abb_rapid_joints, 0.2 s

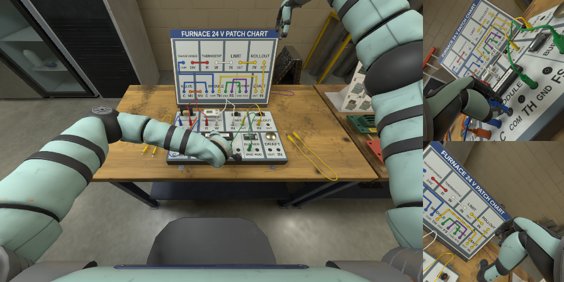R joints 97 42 -47 49 91 -101 59, 690 -228 393, 1 0 -100, 100 -8 1, 36, tips 13 6 94, 13 73 95, 6 36 62. L joints 80 25 -89 108 65 -115 142, 452 -10 79, 18 10 -98, -98 0 -18, 3, tips 12 -30 104, 21 -45 105, 5 -47 105. Torso joints 274. Base. Head 0 49. Camera 119 -1 572, 58 0 -81, 0 -100 0
T_ROB_R: MoveAbsJ [97.2,42.4,-47.2,49.2,90.5,-100.5,58.9], vmax, fine, tool0;
T_ROB_R: g_MoveTo 36.0;
T_ROB_R: Set_thumb [12.9,5.9,94.4];
T_ROB_R: Set_index [12.7,72.9,95.5];
T_ROB_R: Set_middle [5.5,36.2,61.8];
T_ROB_L: MoveAbsJ [80.2,25.1,-89.1,108.3,65.2,-114.5,142.3], vmax, fine, tool0;
T_ROB_L: g_MoveTo 2.8;
T_ROB_L: Set_thumb [12.0,-30.4,103.9];
T_ROB_L: Set_index [20.8,-45.1,105.4];
T_ROB_L: Set_middle [4.6,-46.7,105.1];
Set_torso [273.8];
Set_base [0.0,0.0,0.0];
Set_head [0.0,48.8];

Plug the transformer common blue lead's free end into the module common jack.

T_ROB_R: MoveAbsJ [97.1,42.3,-47.3,49.2,90.5,-100.4,58.9], vmax, fine, tool0;
T_ROB_R: g_MoveTo 35.8;
T_ROB_R: Set_index [13.2,72.6,95.4];
T_ROB_R: Set_middle [5.5,36.2,61.9];
T_ROB_L: MoveAbsJ [80.2,24.7,-90.5,107.5,64.2,-113.1,142.4], vmax, fine, tool0;
T_ROB_L: g_MoveTo 0.0;
T_ROB_L: Set_thumb [13.2,-45.2,98.4];
T_ROB_L: Set_index [18.9,-38.9,103.1];
T_ROB_L: Set_middle [4.4,-37.4,100.4];
Set_head [0.1,48.7];
